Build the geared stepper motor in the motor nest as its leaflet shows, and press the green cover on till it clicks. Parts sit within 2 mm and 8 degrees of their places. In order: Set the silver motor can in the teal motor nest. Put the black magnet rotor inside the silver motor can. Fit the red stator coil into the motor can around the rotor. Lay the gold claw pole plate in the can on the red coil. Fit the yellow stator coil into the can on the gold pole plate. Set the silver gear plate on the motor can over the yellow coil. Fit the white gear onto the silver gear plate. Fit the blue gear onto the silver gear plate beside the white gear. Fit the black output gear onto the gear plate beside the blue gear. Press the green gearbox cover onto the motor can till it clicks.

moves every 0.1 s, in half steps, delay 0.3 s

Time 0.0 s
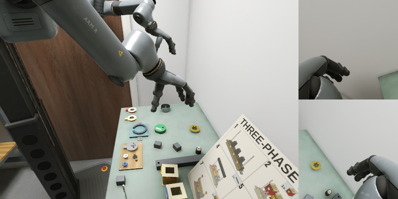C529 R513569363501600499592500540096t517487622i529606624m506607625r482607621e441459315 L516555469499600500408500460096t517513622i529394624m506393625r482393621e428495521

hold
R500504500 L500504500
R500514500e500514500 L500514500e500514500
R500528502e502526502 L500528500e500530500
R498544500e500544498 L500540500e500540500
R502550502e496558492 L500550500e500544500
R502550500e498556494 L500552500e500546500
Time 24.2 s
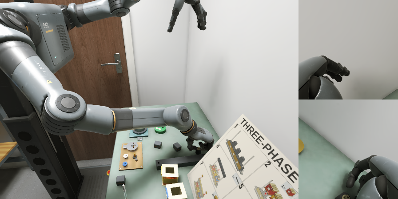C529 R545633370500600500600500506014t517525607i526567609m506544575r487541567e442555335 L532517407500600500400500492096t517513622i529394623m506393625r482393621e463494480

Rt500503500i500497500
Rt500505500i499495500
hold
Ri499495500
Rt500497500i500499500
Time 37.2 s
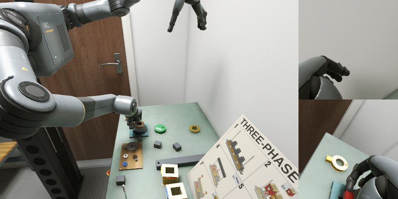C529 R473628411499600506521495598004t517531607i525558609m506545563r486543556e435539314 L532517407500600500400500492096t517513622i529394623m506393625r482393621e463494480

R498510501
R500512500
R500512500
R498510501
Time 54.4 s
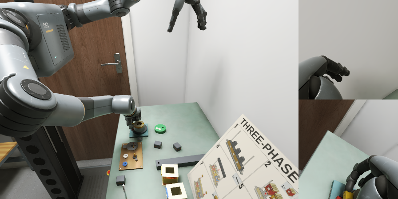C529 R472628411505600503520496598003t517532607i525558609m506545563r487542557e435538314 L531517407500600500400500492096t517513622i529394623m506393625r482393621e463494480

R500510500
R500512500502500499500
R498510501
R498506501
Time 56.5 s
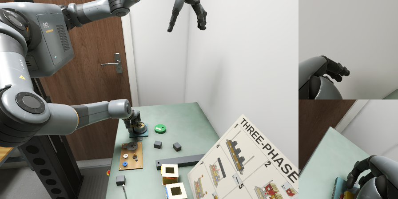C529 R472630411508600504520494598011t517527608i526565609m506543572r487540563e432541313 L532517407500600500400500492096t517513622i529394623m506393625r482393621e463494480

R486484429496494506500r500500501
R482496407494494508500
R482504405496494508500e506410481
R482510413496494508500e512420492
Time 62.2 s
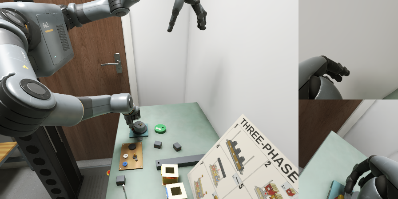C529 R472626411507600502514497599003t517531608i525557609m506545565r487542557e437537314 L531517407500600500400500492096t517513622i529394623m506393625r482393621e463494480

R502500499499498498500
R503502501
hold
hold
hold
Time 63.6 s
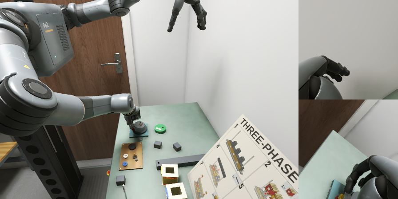C529 R473627411508600501512498599003t517531608i525557609m506545564r486543557e438536315 L531517407500600500400500492096t517513622i529394623m506393625r482393621e463494480

R503504503
R503506503
R503504503499500498500
R503504503500500494500t504517491
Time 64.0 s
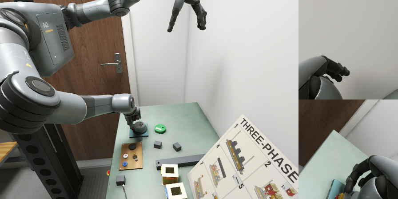C529 R473627411507600501511499599003t517531608i525557609m506545564r486543557e439536315 L531517407500600500400500492096t517513622i529394623m506393625r482393621e463494480

R503504503501500491500
R503504503502500493500
R503500501500500500500
R503498503
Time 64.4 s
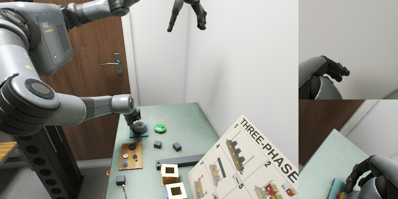C529 R473629411511599500511498599003t517531608i525557610m506545564r486543557e437538315 L531517407500600500400500492096t517513622i529394623m506393625r482393621e463494480

hold
hold
hold
hold
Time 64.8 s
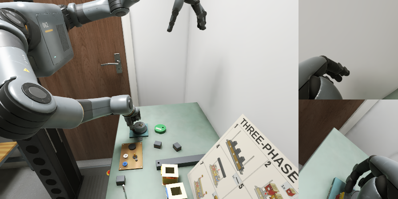C529 R473629411510599500512499599003t517531608i525557610m506545564r486543557e436538315 L531517407500600500400500492096t517513622i529394623m506393625r482393621e463494480

Rt502512494i499490494
R503500503499498498500t501504499i500497499
Rt500499500i500501500
Rt500498500i500502500
Rt499498500i500503500
Rt499497500i500503500
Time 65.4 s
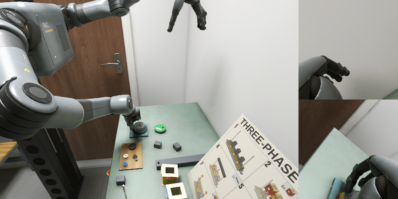C529 R473629411511599500511499599004t518531608i525557610m506545564r486543557e436539315 L531517407500600500400500492096t517513622i529394623m506393625r482393621e463494480

Rt499496500i500504500
Rt499496500
R500494500
R498478501t500499500
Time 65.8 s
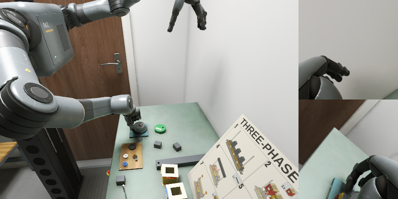C529 R473629412511599500511499599008t518528608i525560610m506545564r486543557e437539315 L532517407500600500400500492096t517513622i529394623m506393625r482393621e463494480

R495462498500502500500t500502500i500501500m500499504r500498504
R495460485501510502500t500504499m500500506r500499505
R496470470501520504500i500501499m500500506r500499505
R496484457503528503500i500500499m500500506r500499505
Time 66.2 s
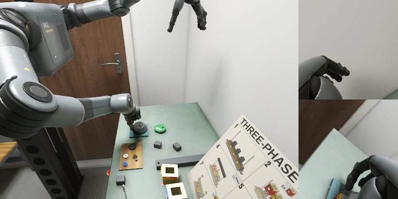C529 R473625412512599500511499599012t517525608i525563610m506545564r486543557e436536314 L532517407500600500400500492096t517513622i529394623m506393625r482393621e463494480

R496496444503534503500m500500505r500499504
R495500438501536504500r500499504
R496500440501534504500m500500502
R496502440501534504500
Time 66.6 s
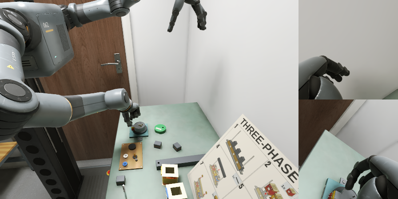C529 R472620402509600500531498595008t517529607i525563609m506544573r487541564e426534307 L532517407500600500400500492096t517513622i529394623m506393625r482393621e463494480

R496502440501534504500
R496502440501534504500
R496502440501534504500
R496504440501534504500
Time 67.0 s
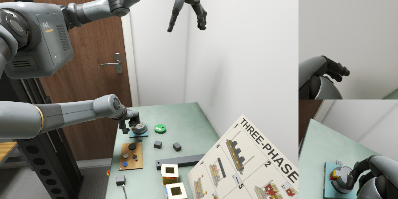C529 R471620388506600499555498583008t517529607i525563609m506544575r487540566e413532301 L532517407500600500400500492096t517513622i529394623m506393625r482393621e463494480

R496508440501534504500
R497514444501534504500
R497522450501530504500
R498528469499522503500
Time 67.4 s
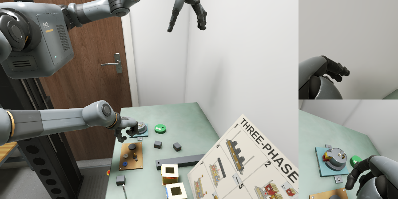C529 R470620377503600499573499569008t517529607i525563609m506544575r487540566e401530298 L532517407500600500400500492096t517513622i529394623m506393625r482393621e463494480

R500530489498512501500
R501520497500506500500
hold
hold
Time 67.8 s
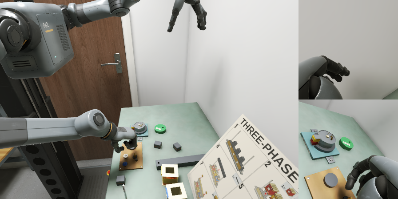C529 R469625368500600499585500553008t517529607i525563609m506544575r487540566e395534299 L531517407500600500400500492096t517513622i529394623m506393625r482393621e463494480

R498502501t500499500i500501500
R497514499t500498500i500502500
R497528497501502502500
R497532497
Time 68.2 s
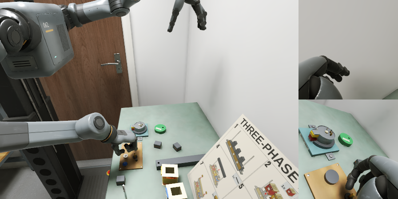C529 R469627367500600500586500552008t517529607i525563609m506544575r487540566e394535300 L532517407500600500400500492096t517513622i529394623m506393625r482393621e463494480

R499530498i500501500
R500518500
hold
hold
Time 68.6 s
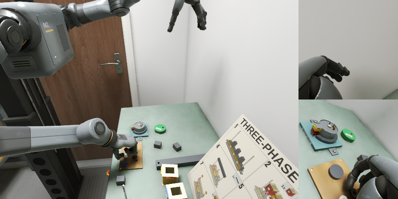C529 R469634367499600500586501551011t517527607i526565609m506544575r487540566e393539302 L532517407500600500400500492096t517513622i529394623m506393625r482393621e463494480

Rt500500501
hold
hold
Rt501500500
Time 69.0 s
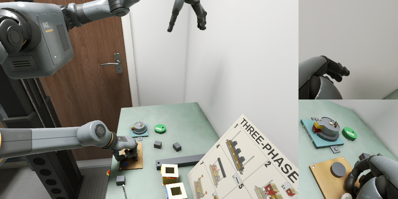C529 R469634367499600500586501551011t517527607i526566609m506544575r487540566e393540302 L531517407500600500400500492096t517513622i529394623m506393625r482393621e463494480

hold
hold
R500480500
R500462500
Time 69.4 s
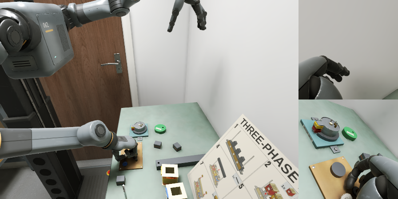C529 R469634367499600500586501551012t518527608i526566609m506544575r487540566e393540302 L532517407500600500400500492096t517513622i529394623m506393625r482393621e463494480

R500460500e514462485
R498466501e512466487
R500480500e504482494
hold
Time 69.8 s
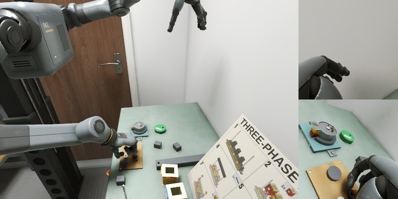C529 R469627367500600500586500551012t518527608i526566609m506544575r487540566e394535300 L531517407500600500400500492096t517513622i529394623m506393625r482393621e463494480

hold
hold
hold
hold
R500498500500506500500
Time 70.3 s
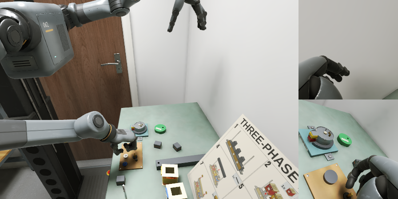C529 R469626367499600500586500551012t518527608i526566609m506544575r487540566e395532299 L532517407500600500400500492096t517513622i529394623m506393625r482393621e463494480

R501498502499512498500
R499504503499510498500
R500512500500506500500
R500510500
hold
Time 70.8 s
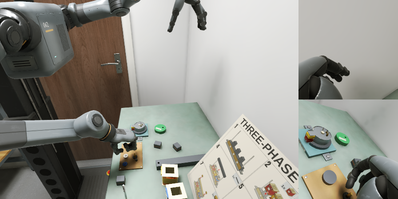C529 R469626367500600500589500546012t518527608i526566609m506544575r487540566e393535300 L532517407500600500400500492096t517513622i529394623m506393625r482393621e463494480

hold
hold
hold
hold
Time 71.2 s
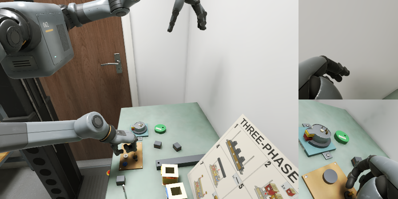C529 R469627367500600500589500545012t518527608i526566609m506544575r487540566e392536300 L532517407500600500400500492096t517513622i529394623m506393625r482393621e463494480

R499500498
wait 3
R499516498500502500500
R499532496501504502500
R497534499
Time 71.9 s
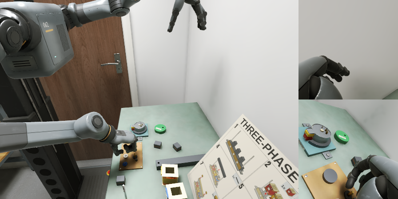C529 R469627367500600500589500545012t518527608i526566609m506544575r487540566e392536300 L532517407500600500400500492096t517513622i529394623m506393625r482393621e463494480

R500528500
R500516500
hold
hold
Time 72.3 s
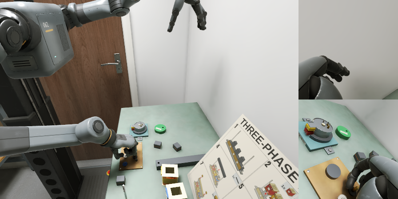C529 R469633366499600500590501543012t518527608i526566609m506544575r487540566e391541303 L532517407500600500400500492096t517513622i529394623m506393625r482393621e463494480

hold
Rt500505500i500495500
hold
R500500500i500495500
Rt500498500i500495500
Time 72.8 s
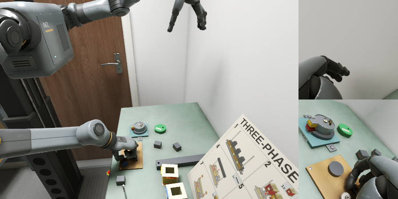C529 R469635366499600500590501543009t518528608i525563609m506544575r487540566e391542303 L532517407500600500400500492096t517513622i529394623m506393625r482393621e463494480

Ri500495500
Ri500495500
Ri500495500
Ri500495500
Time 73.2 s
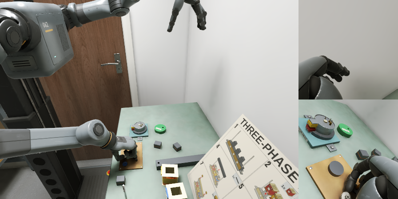C529 R469635366499600500590501543007t518527608i525557609m506544575r487540566e391542303 L531517407500600500400500492096t517513622i529394623m506393625r482393621e463494480

Rt500503499i500499499
Rt500505498i500498497m500500497r500500497
R500490500
R501468502500504500500m500500497r500500497
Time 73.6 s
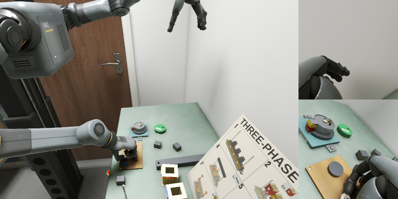C529 R469634366499600500590501543006t517527608i525555610m506544575r487540566e391542303 L531517407500600500400500492096t517513622i529394623m506393625r482393621e463494480

R505452515500512500500m500500497r500500497
R511444538500524500500m500500497r500500497
R518448559500532500500
R522462577500534500500t501502499m500500497r500500497
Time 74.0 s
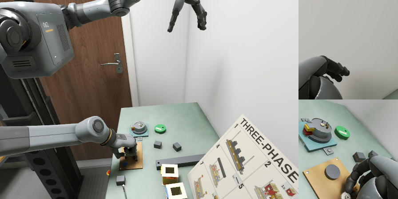C529 R469627369499600500593501537005t517529608i525557609m506544570r487541562e391539302 L532517407500600500400500492096t517513622i529394623m506393625r482393621e463494480

R525478584499534498500e524592564
R529486589499534498500
R528492588498534501500i500495498m500500498r500501499
R527494590500534500500
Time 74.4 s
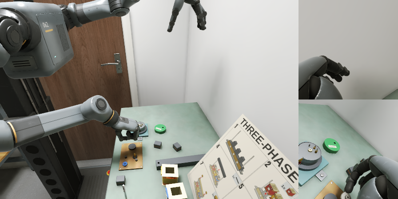C529 R474620383500600501599500515005t517529608i525557609m506544567r487541559e393555311 L531517407500600500400500492096t517513622i529394623m506393625r482393621e463494480

R526496586500532500500
R524500583500532500500e543550599
R518508564499526498500e533530577
R511520537499516498500
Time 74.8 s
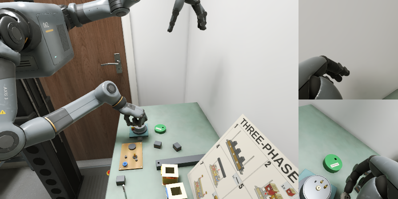C529 R481619405499600501599501486005t518529608i525557609m506544565r487541558e401572333 L531517407500600500400500492096t517513622i529394623m506393625r482393621e463494480

R505522513500508500500
R499512503
hold
hold
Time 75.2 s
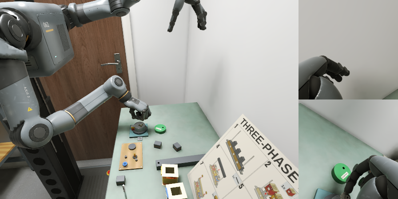C529 R483622412500600500597500475005t518529608i525557609m506544565r487541558e406577345 L532517407500600500400500492096t517513622i529394623m506393625r482393621e463494480

hold
R500504500
R499508498499500503500
R499510498498500505500
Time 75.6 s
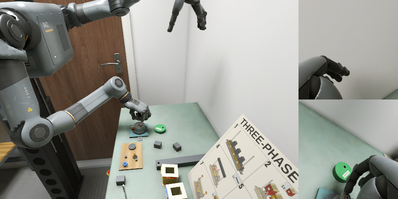C529 R483623412500600500597500475005t518529608i525557609m506544565r487541558e406577345 L532517407500600500400500492096t517513622i529394623m506393625r482393621e463494480

R499510498500500506500
R498510501499500504500
R498510501499500503500
R500510500
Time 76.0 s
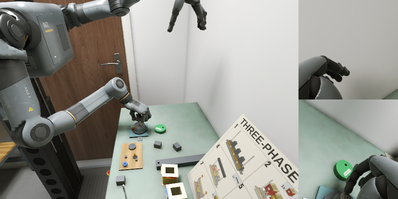C529 R482625412496600500597504475005t518529608i525557609m506544565r487541558e406577345 L532517407500600500400500492096t517513622i529394623m506393625r482393621e463494480

R500512500
R500512500
R500508500
hold
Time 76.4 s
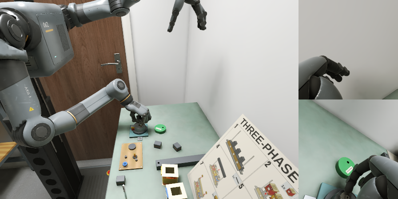C529 R482627412496600499597504475005t518529608i525556609m506544565r487541558e406577346 L532517407500600500400500492096t517513622i529394623m506393625r482393621e463494480

hold
hold
Rt500501499i500498498
Rt500500499i500499500
Rt500499500i500501500
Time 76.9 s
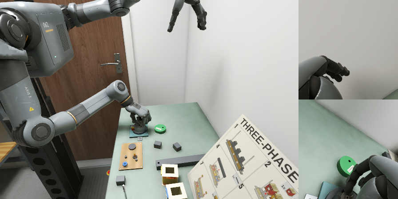C529 R482628412496600499597504475005t518529608i525556609m506544565r487541558e406577346 L532517407500600500400500492096t517513622i529394623m506393625r482393621e463494480

Rt500498500i500502500
Rt500497500i500504500m500500501
Rt500499500i501506500m500500505r500499504
Rt500502500m500500506r500499506
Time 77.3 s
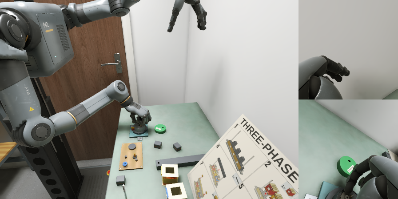C529 R482628412496600499597504475006t518528608i525557609m506544565r487541558e406577346 L532517407500600500400500492096t517513622i529394623m506393625r482393621e463494480

Rm500500506
Rm500500505r500500504
R498500501r500500503
R498490501t500501500
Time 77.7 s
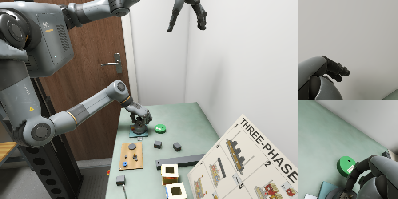C529 R482628412496600499597504475009t518528608i525563609m506544572r487540564e406577346 L532517407500600500400500492096t517513622i529394623m506393625r482393621e463494480

R500470500
R500462487
R494468470
R488480447e479486452
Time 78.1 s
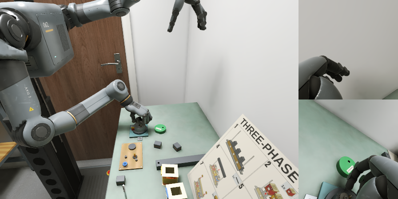C529 R482625412496600499597504475008t518529608i525563609m506544574r487540566e406577346 L532517407500600500400500492096t517513622i529394623m506393625r482393621e463494480

R482492424499498498500e466476431
R479498408e450468424
R475500405501500497500e447462425
R476500407e447454427
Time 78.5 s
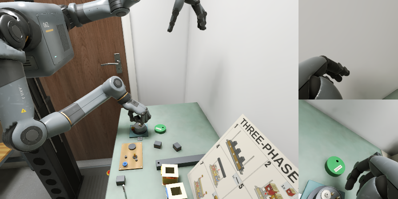C529 R480621401496600499597503476008t518529608i525563609m506544574r487540566e401574336 L532517407500600500400500492096t517513622i529394623m506393625r482393621e463494480

R476500407499500498500
R477502404499500498500
R477502404499500498500
R477506410499500498500
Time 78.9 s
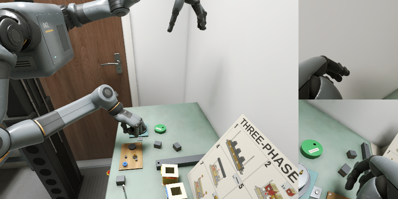C529 R475620380498600500597502476008t518529608i525563609m506544574r487540566e389564321 L531517407500600500400500492096t517513622i529394623m506393625r482393621e463494480

R480516418499500498500e463440460
R486524441
R494532470
R497528491
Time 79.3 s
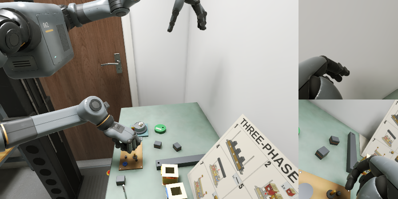C529 R470622360499600500597500476008t518529608i525563609m506544574r487540566e379551310 L531517407500600500400500492096t517513622i529394623m506393625r482393621e463494480

R499514498
hold
hold
hold
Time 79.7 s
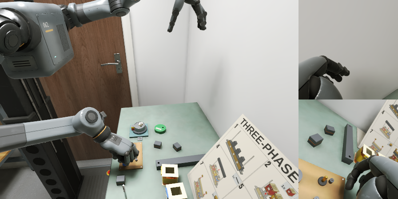C529 R469627356500600499597500476008t518529608i525563609m506544574r487540566e377550310 L532517407500600500400500492096t517513622i529394623m506393625r482393621e463494480

R498516501t499498500i500503500
R496532499502502499500
R497536499t500498500i500502500
R500530500
R500516500
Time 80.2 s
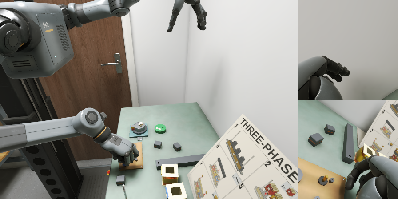C529 R468630356500600500597500476009t517529608i526565609m506544574r487540566e377551311 L532517407500600500400500492096t517513622i529394623m506393625r482393621e463494480

hold
hold
hold
hold
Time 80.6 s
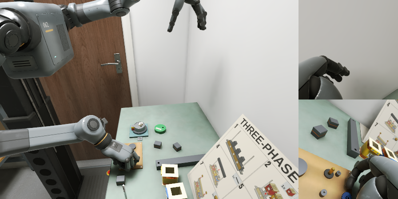C529 R468635355500600500597500475011t517527608i526566609m506544574r487540566e376553313 L532517407500600500400500492096t517513622i529394623m506393625r482393621e463494480

hold
R500482500
R500462500e505482483
R498460501e504478482
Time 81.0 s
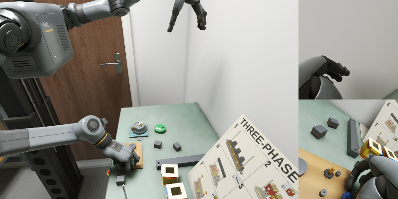C529 R468635355500600500597500475011t517527608i526566609m506544574r487540566e376553313 L532517407500600500400500492096t517513622i529394623m506393625r482393621e463494480

R498466501
R500478500
hold
hold
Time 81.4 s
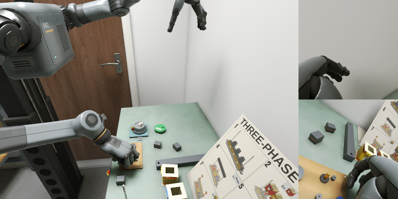C529 R468628356500600500597500475011t517527608i526566609m506544574r487540566e377549309 L532517407500600500400500492096t517513622i529394623m506393625r482393621e463494480

hold
R500498500500496500500
R499498498500492500500
R499506498500494500500
R500512500500496500500
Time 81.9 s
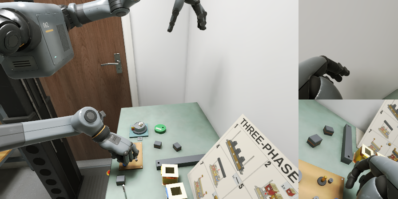C529 R468626356500600500597500476011t517527608i526566609m506544574r487540566e377549309 L532517407500600500400500492096t517513622i529394623m506393625r482393621e463494480

R500510500
hold
hold
hold
